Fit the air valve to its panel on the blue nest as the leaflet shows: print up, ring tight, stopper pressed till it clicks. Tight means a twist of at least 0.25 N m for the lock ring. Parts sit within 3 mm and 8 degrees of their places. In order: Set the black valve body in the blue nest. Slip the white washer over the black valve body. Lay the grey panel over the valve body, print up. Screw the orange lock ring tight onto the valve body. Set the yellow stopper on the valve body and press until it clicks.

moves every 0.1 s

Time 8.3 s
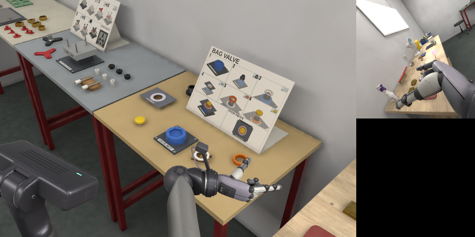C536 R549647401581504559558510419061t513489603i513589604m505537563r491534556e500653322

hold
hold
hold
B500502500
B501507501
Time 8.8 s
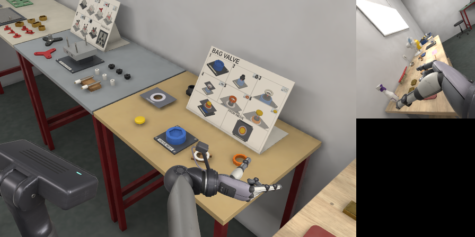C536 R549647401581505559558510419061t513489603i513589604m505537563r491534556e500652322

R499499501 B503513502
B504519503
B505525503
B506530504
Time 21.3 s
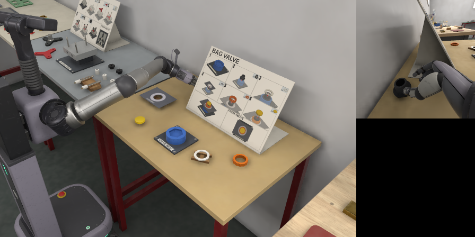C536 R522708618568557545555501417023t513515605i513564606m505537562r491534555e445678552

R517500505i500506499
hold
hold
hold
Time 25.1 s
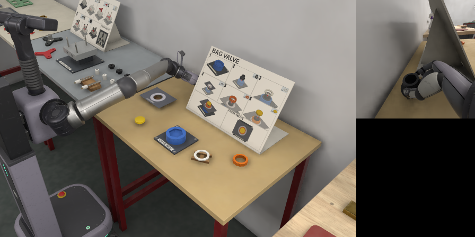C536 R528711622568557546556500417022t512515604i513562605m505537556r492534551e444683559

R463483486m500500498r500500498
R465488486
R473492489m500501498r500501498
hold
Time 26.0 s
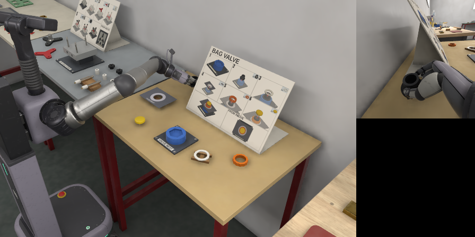C536 R517708617568557546556500417023t512515604i513562605m505538553r492536547e445674549

B495500500
B483500500
B468500500
B459500500
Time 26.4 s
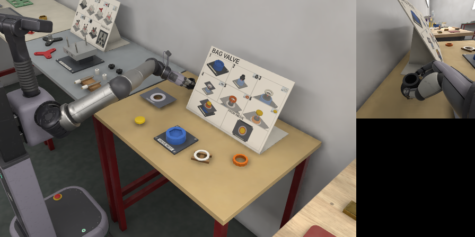C536 R510708611568557545556500417023t512515604i513562605m505538553r492536547e440674544

B461500499
B473500499
hold
hold
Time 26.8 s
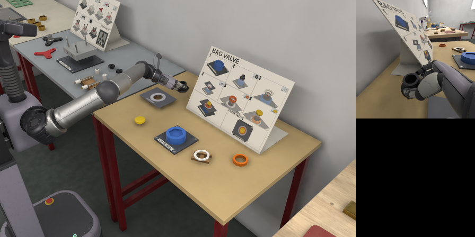C536 R503707604568557546556500417023t512515604i513562605m505538553r492536547e431674536

hold
hold
hold
Rt502510499
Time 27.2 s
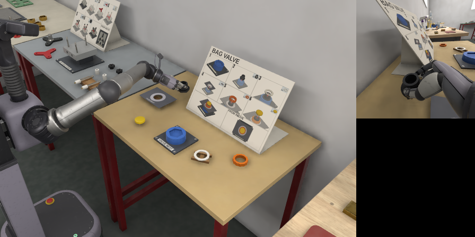C536 R503708605568557545556500417023t512515604i513562605m505538553r492536547e431674537

hold
hold
hold
R492498491500501500500
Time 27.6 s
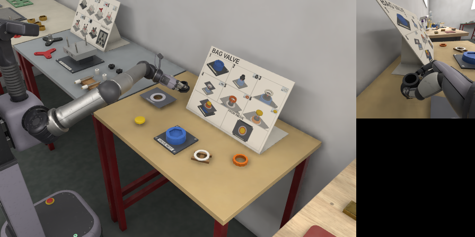C536 R503708605568557545556500417023t513515604i513562605m505538553r492536547e431674537

R485497481500503500500
R476495466500504500500
R469494455500506500500
R463494445500507500500
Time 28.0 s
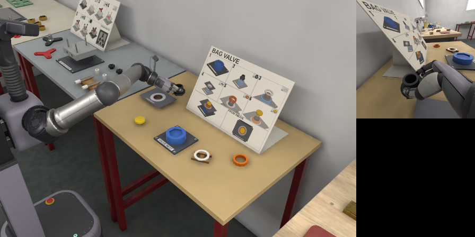C536 R497707595570557543552500415023t514515605i513562605m505538553r492536547e431671528

R460494439500508500500
R461494434500509500500
R465494431500509500500
R474495428500510500500
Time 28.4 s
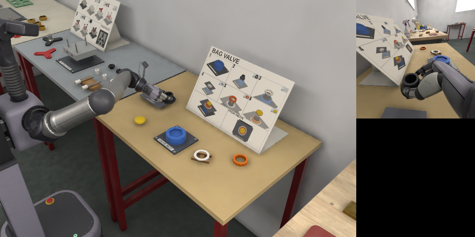C536 R487705577573557537545500411022t514515605i513562605m505538553r492536547e430668511

R484496426499510500500
R497498425499510500500e492525437
R509499426500509501500
R517501427500509501500
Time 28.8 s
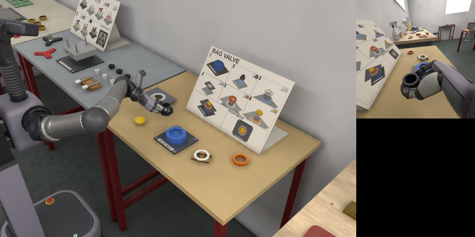C536 R485704551577557529536500407022t514515605i513562605m505538553r492536547e428673491

R521503430500509500500t500509499
R520506438500508500500
R517507447499507500500e491548467
R514506459499505500500e493542477
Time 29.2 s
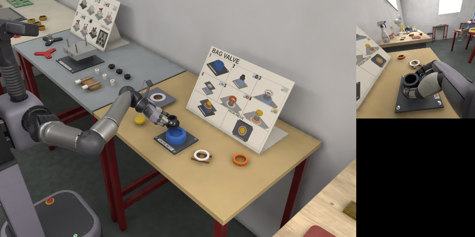C536 R491705533579557524529500404023t513515605i513562605m505538553r492536547e424687477

R510504469499504500500e495534485
R506503481
R503502490
hold
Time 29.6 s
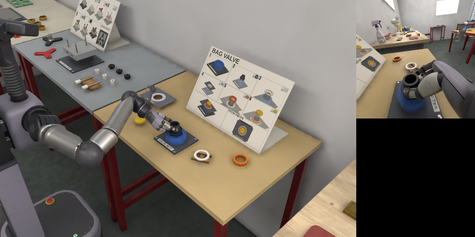C536 R494707525579557521526499403023t513515605i513562605m505538553r492536547e423696473

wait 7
R499499501
hold
hold
hold
hold
R499500501
hold
hold
hold
R500499501
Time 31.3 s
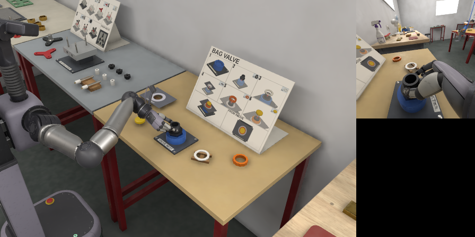C536 R494707525579557520525499403023t513515605i513562605m505538553r492536547e423696472

R501501502500502500500
R503502502500503500500
R502504503
R501504502
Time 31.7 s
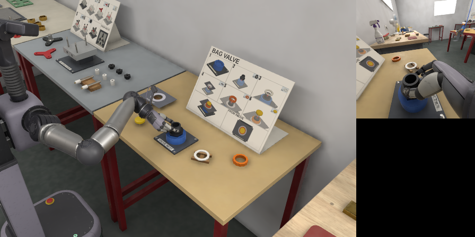C536 R495708526580557519523499403023t513515605i513562605m505538553r492536547e424694474

R500504501
R500503501
R500504501
R499504501
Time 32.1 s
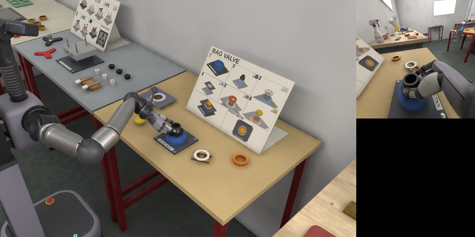C536 R495709526580557518523499403023t513515605i513562605m505538553r492536547e424694474

R499506501
R500507501499500501500
hold
R499502500
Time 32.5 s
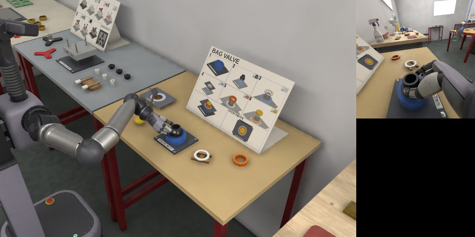C536 R495711526580558518523499403023t513515605i513562605m505538553r492536547e424694474

hold
R500499501500500500500t499509498
R500499501
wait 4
R500499501t499506499i500494499
R500498501t500502500i500498500
R499496500t500499500i500501500
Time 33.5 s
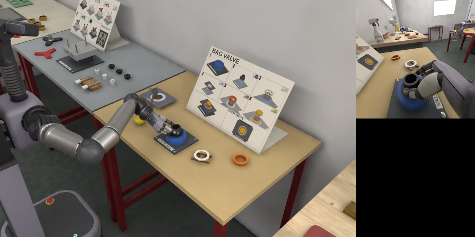C536 R495711526580558518523499403023t513515604i513562605m505538553r492536547e424694474

R498492500t500498500i500502500
R495485499t500497500i500503500
R494478497500499500500t500496500i500505500
R499476491499493501500t500488500i500513500m500499504r500499504
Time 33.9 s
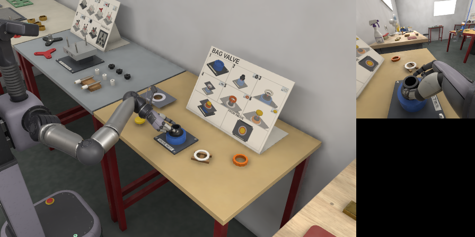C536 R495708525580558518523499403027t513512604i513565605m505538553r492536547e424694473

R506478483499487502500t500483500i500518500m500500505
R515483475498482503500i500515500m500500505r500499504
R520489471497479504500m500500505r500499505e483539481
R523493469497477504500m500499504
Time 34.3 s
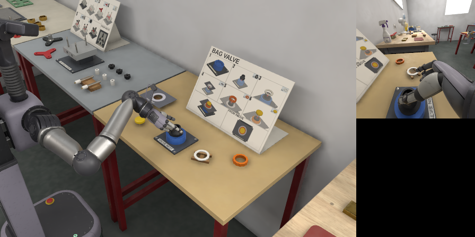C536 R497702520574561530538499408053t513495604i512584605m505537559r492534552e420704469

R524497468496476504500m500499504
R524500468497476503500m500500502r500500502
R524504469497476503500
R524507470497476503500e489513493
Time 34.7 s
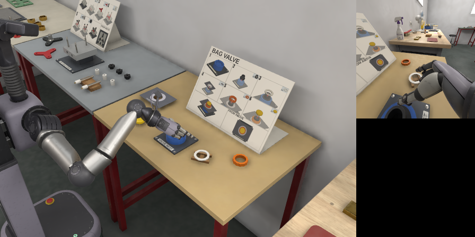C536 R505702510561565545561498421054t513494604i512584605m505537562r492534555e415712465

R524510471497475503500
R524512471497475503500
R523514472497476503500
R522514474497478503500
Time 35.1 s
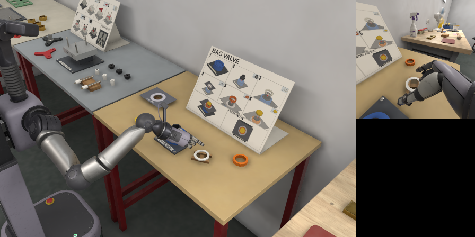C536 R512706502544569557580499439054t513495604i512584605m505537562r492534556e413714464

R519512478497480502500
R516510482498484502500
R512507486498488501500
R507504491499492501500
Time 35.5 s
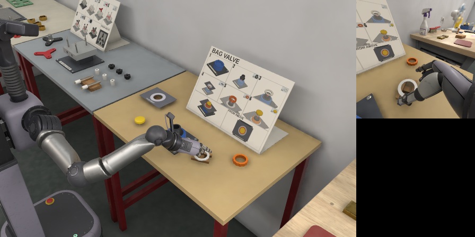C536 R517710496531572563590500456054t513495604i512584605m505537562r492534556e415711465

hold
hold
hold
hold
hold
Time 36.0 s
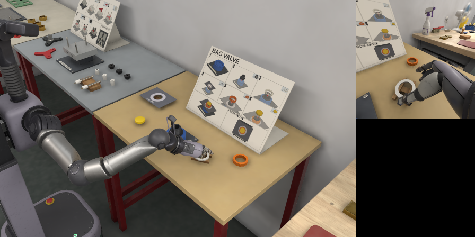C536 R518710494528572564591500459054t513495604i512584605m505537562r492534556e416710465

hold
R501507505t500504500i500496500
R503515508499500500500
R504522511
R505523511t500504500i500498500
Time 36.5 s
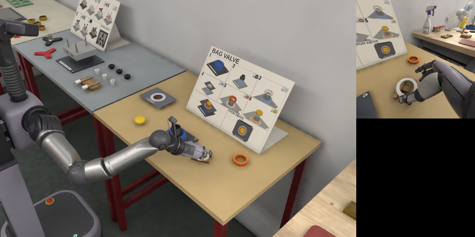C536 R519714496528572563591500459048t513498604i513580606m505537562r492534556e416711465

R503522510t500501500i500499500
R502518508
R501512505i500501500
R500506503500500499500i500501500
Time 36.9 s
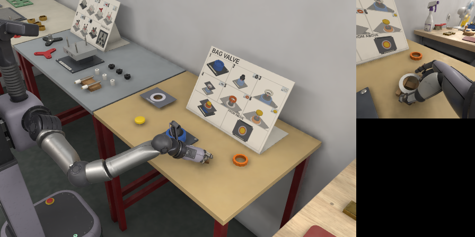C536 R520720498528572563591500459046t513499604i513579606m505537562r492534556e415711465

hold
hold
hold
Rt500505500i500497500
Ri500496500
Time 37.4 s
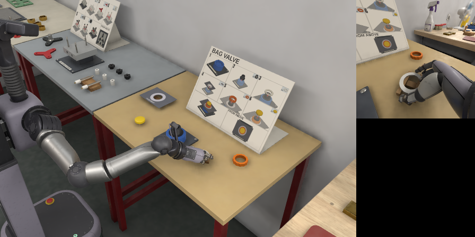C536 R520721499528572563591500459047t513499604i513580606m505537562r492534556e415712465

Rt500505500
Rt500505500i500496500
Rt500504500i500496500
Rt500504500i500496500
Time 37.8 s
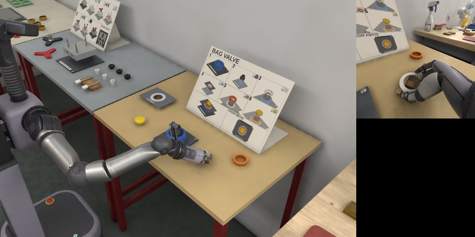C536 R520721499528572563591500459038t513506604i513574606m505537562r492534556e415712465

Rt500501500i500499500
Rt500505500i500495500m500500498r500500498
R500498501t500506500i500494500m500500497
R500492501t500508500i500493500r500500497
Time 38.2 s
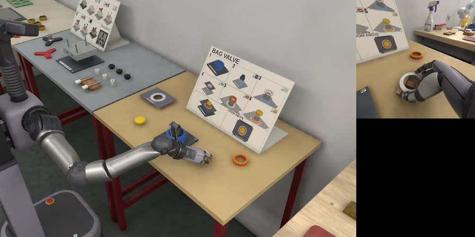C536 R520721499528572563591500459036t513507604i512574605m505537560r492534554e415712465

R499484501i501493500m500500497
R497472502500502500500i501492500r500500498
R494464506500505500500m500500497r500500498
R488463513500511500500r500500498
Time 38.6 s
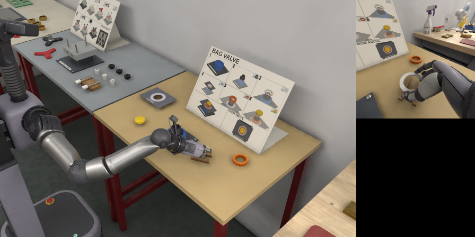C536 R519713499530572562590500457036t512507604i513573605m505537557r492534551e416710465

R481468520499517500500
R476475526499522500500t501508500i500493500m500500498r500500498
R474482528500525500500
R473487530500526500500
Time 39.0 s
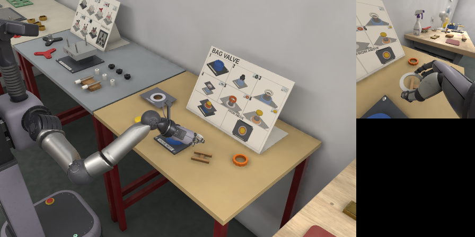C536 R513705506543573554578500438036t513507605i513573605m505537555r492534549e416709465

R473490530500526500500
R472492530500526499500m500501499r500501499
R473494530500526499500
R473496530500526499500
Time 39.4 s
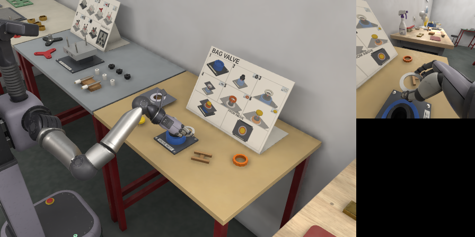C536 R506703514555573542561500421036t513507605i513573605m505538554r492535549e418705467

R474498530500526500500
R475501528500524500500
R478504525500522500500
R482504520500518500500
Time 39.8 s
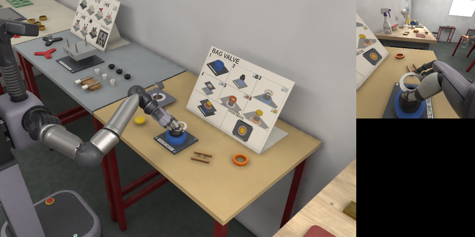C536 R498704523565572524536500407036t513507605i513573605m505538554r492535548e423696472

R486502515500514500500
R491502510
R495502506
R498502503
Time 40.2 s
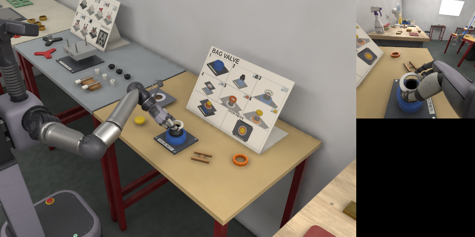C536 R495704526567572518527500404036t513507605i513573605m505538554r492535548e425692476

R499501501
hold
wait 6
R499501501
R499503501
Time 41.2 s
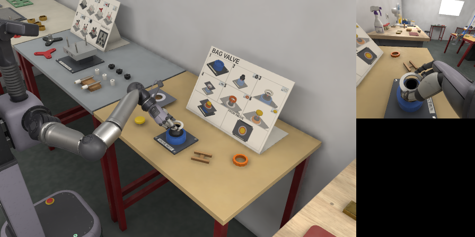C536 R495705526567572518527500404036t513507605i513573605m505538554r492535548e426692477

R499504501
R499504501
R499503501
R499504501
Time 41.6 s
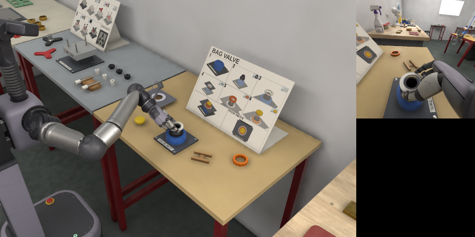C536 R495707526566572518527500404036t513507605i513573605m505538554r492535548e426692476

R499505501
R499507500
R499510500
R499512500
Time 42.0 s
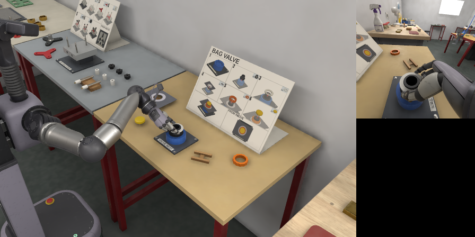C536 R495709526567572518527500404036t513507605i513573605m505538554r492535548e425693476

R499512501
R499510501
R500507501
R500505501
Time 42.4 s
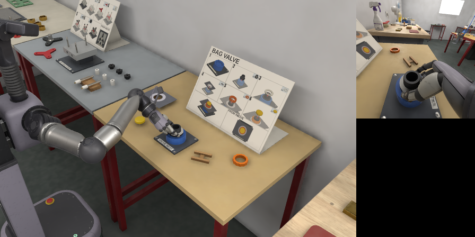C536 R495712526567572518527500404036t513507605i513573605m505538554r492535548e425694476

hold
hold
R499500500
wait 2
R499499500t500506500i500495500
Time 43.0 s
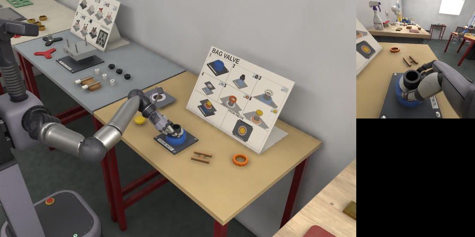C536 R495713526567572518527500404036t514507605i513573605m505538554r492535548e425694476

R498498500t500502500i500498500
R496496500t500499500i500501500
R495494500t500498500i500502500
R491488499t500497500i500503500
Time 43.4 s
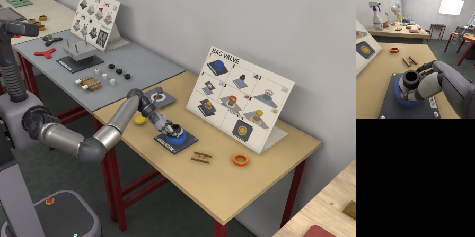C536 R494712526566572518527500404039t514505605i512575605m505538554r492535548e425694475

R488483498t500497500
R485474497t500497500m500499502r500499502
R484469496t499498500m500499505r500499504
R486468497m500499506r500499505
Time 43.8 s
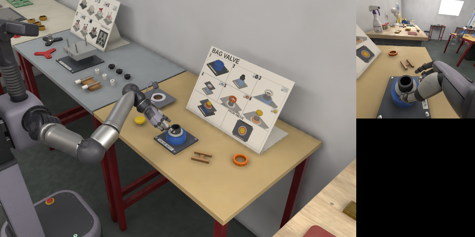C536 R490705525567572518527500404042t513502605i512577605m505537557r492534551e424694474

R489471497m500500505r500500505
R493480499m500500504
Rr500500502
hold
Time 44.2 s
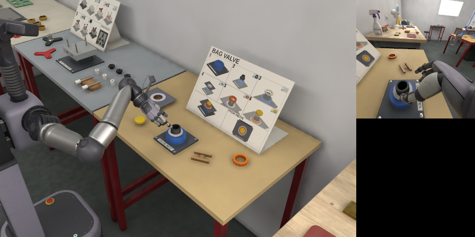C536 R488699524566572518527500404043t513502605i512577605m505537562r492534555e424693474

hold
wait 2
Rt500498500i501502500m500500504
Rt500495500i503506500m499503519
Rt500491499i505509500m499522536
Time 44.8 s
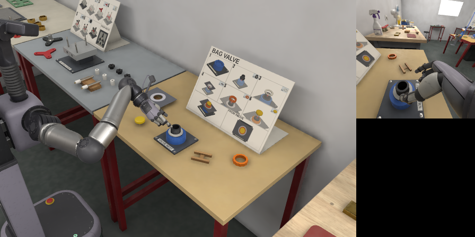C536 R488699524567572518527500404046t512500605i513579605m505536568r492534555e424692474

Rt500490499i505508500m500544538
Rt500492499i505506499m501548524
Rm501535507
hold
